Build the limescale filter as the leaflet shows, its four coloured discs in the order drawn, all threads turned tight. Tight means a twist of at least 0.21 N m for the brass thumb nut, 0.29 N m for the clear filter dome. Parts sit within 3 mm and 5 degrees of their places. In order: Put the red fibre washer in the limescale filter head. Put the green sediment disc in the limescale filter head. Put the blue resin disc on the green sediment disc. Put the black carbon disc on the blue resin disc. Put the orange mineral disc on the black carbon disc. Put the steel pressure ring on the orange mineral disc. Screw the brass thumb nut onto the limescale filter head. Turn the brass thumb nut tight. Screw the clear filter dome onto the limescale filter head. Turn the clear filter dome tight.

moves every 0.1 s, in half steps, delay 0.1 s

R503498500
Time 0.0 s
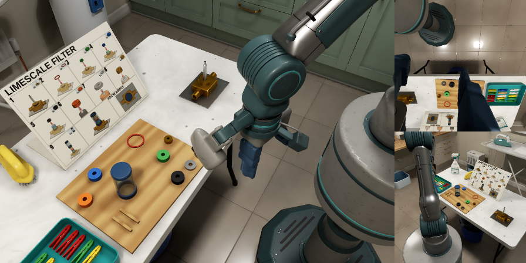C549 R525639343500600500426500433090e596518373

B500505500
B501517500
B502532500
B503545500
B504552500
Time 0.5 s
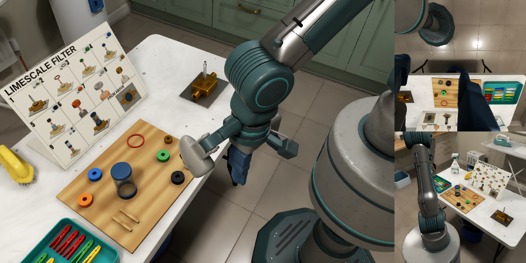C549 R518639337499600500426499433090e590518368

B504553499
B503549499
B502539500
B502525500
hold
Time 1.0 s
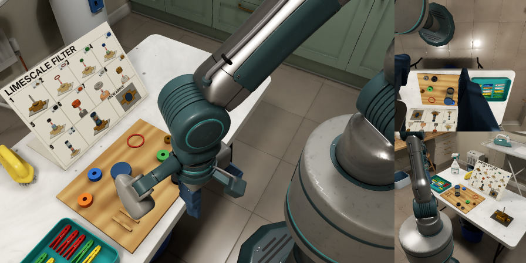C549 R497640321500600500425500433090e569518352

hold
hold
hold
hold
hold
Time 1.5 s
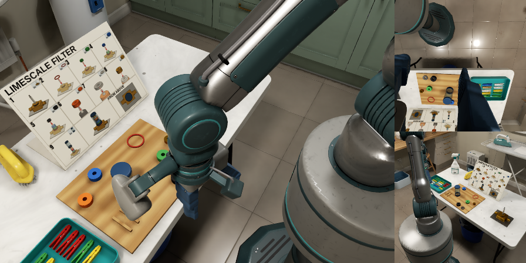C549 R497639321500600500425500433090e567518351

hold
R495502514500498500479
R484510534499498501500
R468520560499496501500
R456526584499494501500
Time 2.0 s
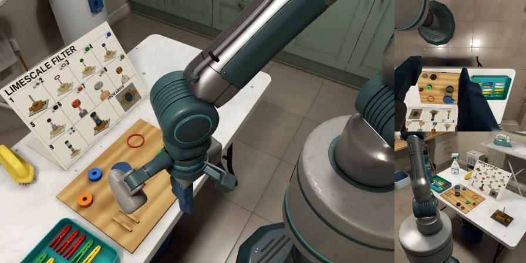C549 R495641324499600500426499433074e565518351

R449530597499494501500
R447532604499494504500
R446532603499492504500
R447532601500492503500
R445532603500492503500
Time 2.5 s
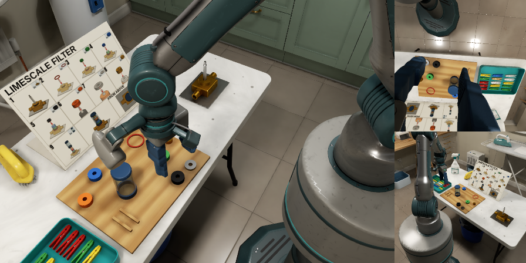C549 R479651353498600497431497428069e553523359

R445532604500494503500
R445532605501494504500
R446534603501492504500
R445534602498492504500
R445532603498494504500
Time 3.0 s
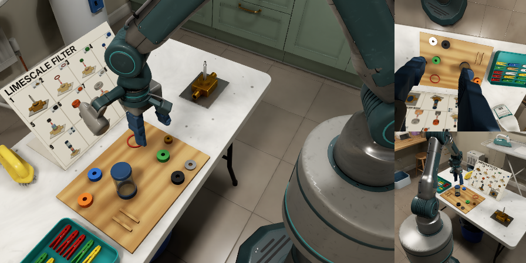C549 R465660378497600496436495423069e538533372

R445532604500494503500
R446532602500492503500
R446532598500492503500
R451528592501494504500
R462520568501496504500
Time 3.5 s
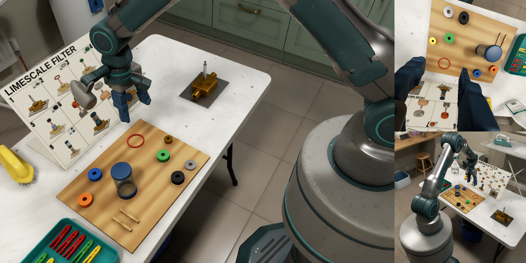C549 R449669406496600493441492419069e525548388

R478510543
R492502519
R499498506
hold
hold
hold
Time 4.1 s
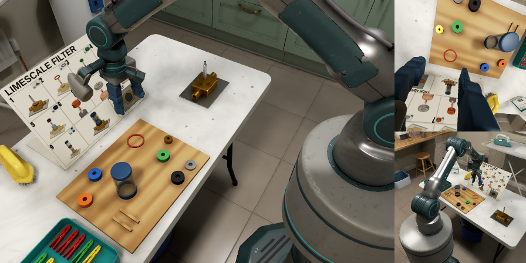C549 R443673417495600493443492418069e521555394

hold
R504494499
hold
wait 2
R502500499
R503510500e497520502
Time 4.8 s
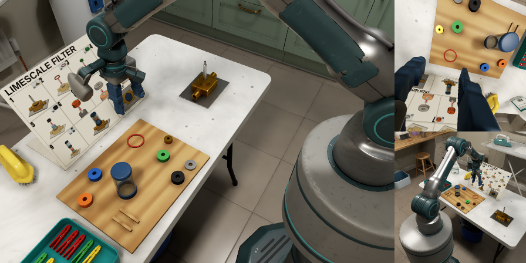C549 R443672417495600493443492418069e521555394

R503524500e497536502
R504538499e497548502
R502546499e494552502
R503552500e491554505
R503542500e495548504
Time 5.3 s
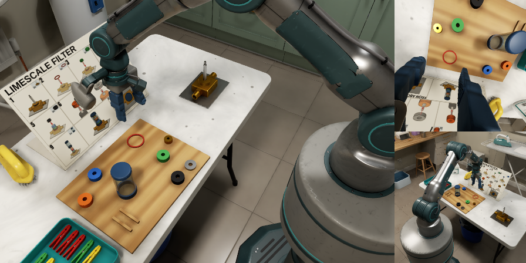C549 R443680417495600493443492418069e521564394

R503538500e497548502
R504538499e497550502
R504542499e497550502
R502540499e497548502
R502538499e497548502
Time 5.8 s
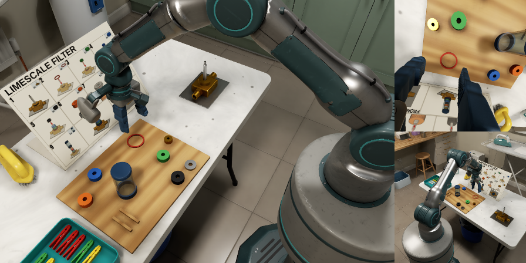C549 R443693417495600493443492418069e520576394

R503536500e497548502
R503532500e498546501
R503520500e498534501
hold
hold
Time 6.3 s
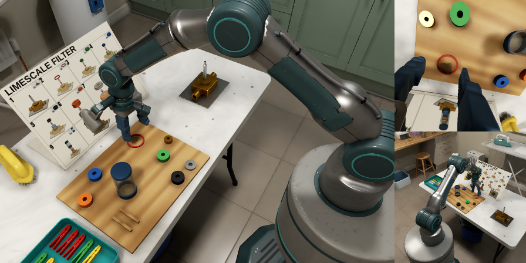C549 R443704417495600493443492418069e521586394

hold
hold
hold
R500512500500498500500
R498528501
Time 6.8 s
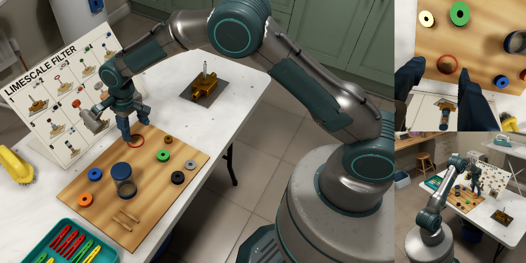C549 R443704417495600493443492418069e521586394

R497546502
R497550502
R501540502
R503522500
hold
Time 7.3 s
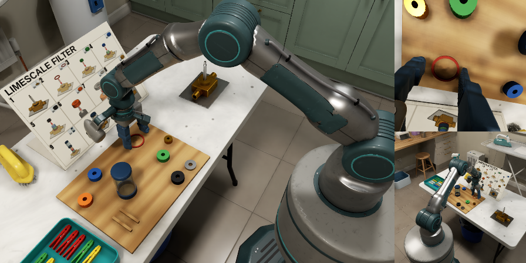C549 R442714417496600493444492418069e517593395

R502502499
hold
hold
R504498502
R508496507
R520496523
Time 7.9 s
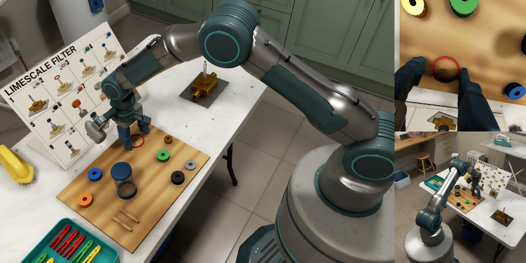C549 R442716418495600493444492418069e516594395

R532496539
R536496548
R536496548498500501500
R529498538492500503500
R522498529489500506500
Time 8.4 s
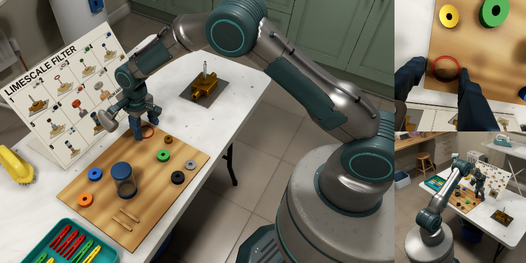C549 R449715428495600493444491418069e520591401

R515498519489500509500
R512496511491500508500
R507496505494500505500
hold
hold
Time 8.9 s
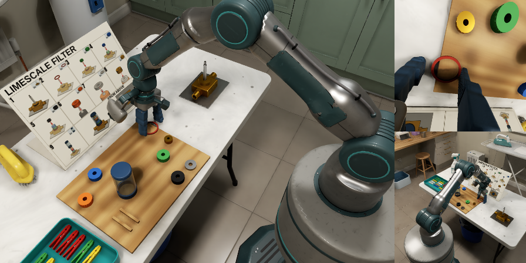C549 R452715433489598484445480419069e524591407

R502498499500500500483
hold
hold
hold
hold
hold
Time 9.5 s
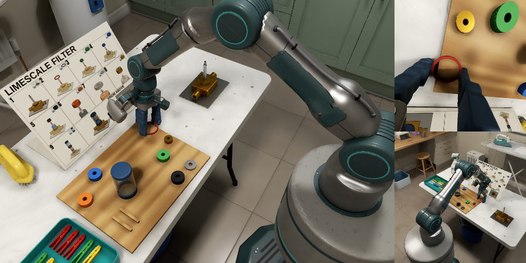C549 R452716433489598483445480419057e524591407

R504496499500500500493
hold
hold
hold
R501480502
R507460505
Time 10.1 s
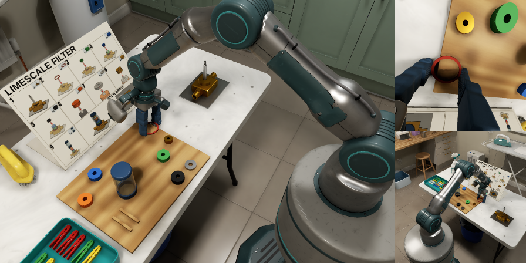C549 R452715432489598483445480419057e524591407

R524438519502492499500
R546428535502482499500
R562432550502468499500
R571446559503460498500
R576456563502458496500
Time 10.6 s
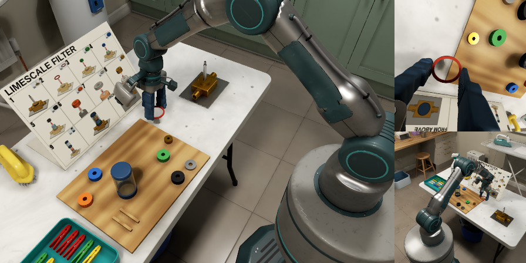C549 R461700440491598484456481412057e532582408

R577458564503458496500
R578460565504458498500
R578460565504460499500
R577460564504460499500
R577460563504460499500
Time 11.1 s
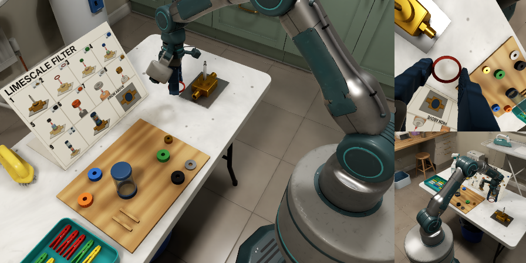C549 R481689457498599485493484401057e543576414

R577460564504460498500
R576462564504458498500
R575470564504456500500
R571482559504458501500
R551502541504474499500
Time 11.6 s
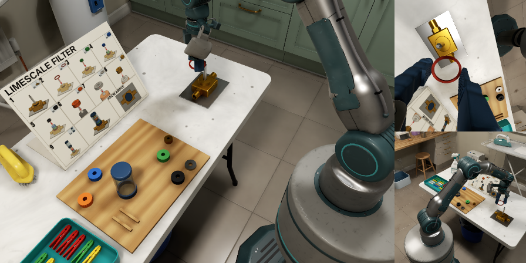C549 R501680475503599488533488406057e554572418

R528518523503490499500
R510516508
hold
hold
hold
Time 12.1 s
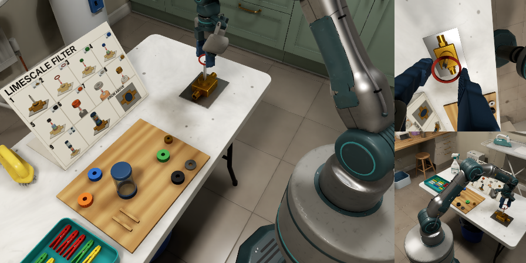C549 R509682482505599490544489411057e556573421

hold
hold
hold
R500498496
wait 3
R498512504502500501500
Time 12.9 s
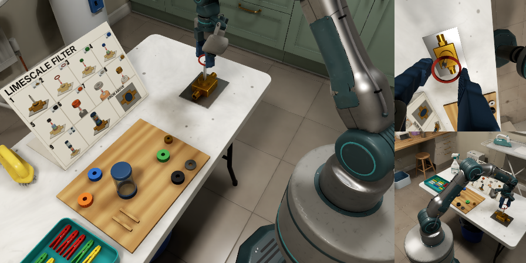C549 R508682482505599490544489411057e556572421

R497526507504500502500
R495542507504500502500
R497550503506500502500
R499560502507500503500
R503562499507500503500
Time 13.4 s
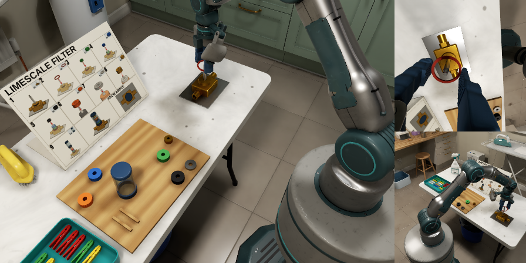C549 R507691483504600493544492411057e554576424

R503554497507500503500
R501536498
R501516498
R501504498
R501498498501500503500
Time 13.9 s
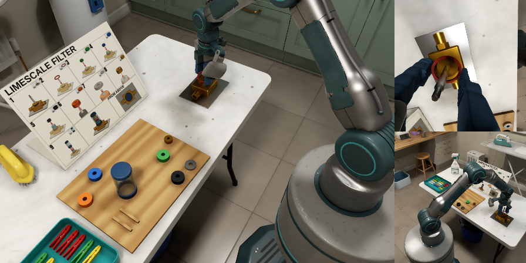C549 R507704483502600497544497410057e552579426

hold
R501496498500500500500
hold
R501498498
hold
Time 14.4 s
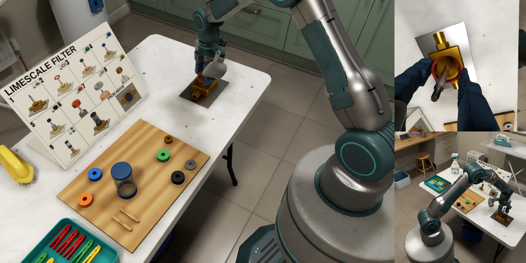C549 R507703483501600497544497410057e552579426

R501502498
R501506498
R501508498
R501506498
R500506500
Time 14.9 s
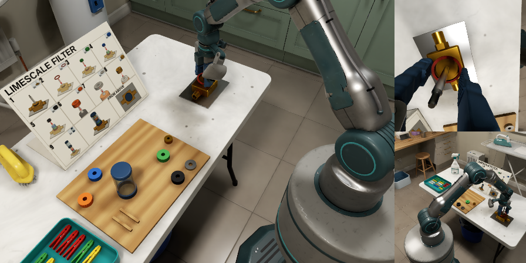C549 R507705483501600497544497410057e552580426

R499506502
R499504502498500499500
R500502500496500498500
R500502500495500498500
R500500500493500497500
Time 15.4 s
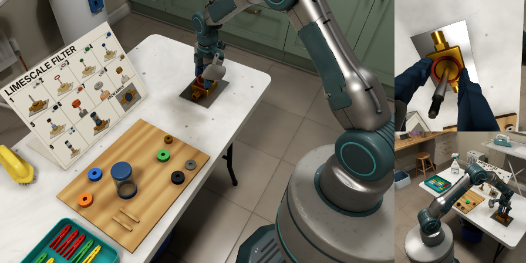C549 R507707484502600495544494410057e551582428

hold
hold
R501498498500500500500
hold
hold
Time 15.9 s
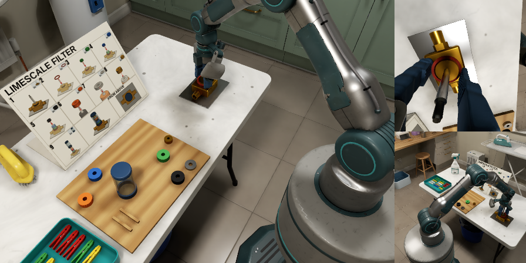C549 R507707484504600492544491411057e550584429

R501496498
R501496498500500500510
R501498498500500500509
R501498498
hold
hold
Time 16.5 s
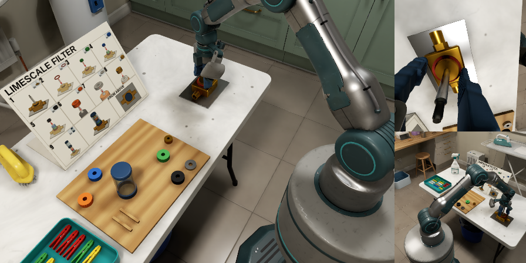C549 R507707484504600491544490411066e550584429

hold
R502480496502500501500
R496462490
R470450468
R440448446502500501489
R417464430
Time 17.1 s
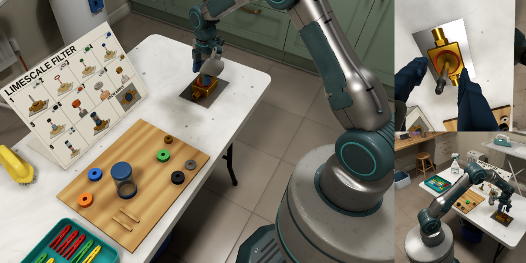C549 R505701481504600492544491411066e550580426

R408486419502500501500
R407498414504500502500
R414498408
R430498397503500503500
R444500390503500503500
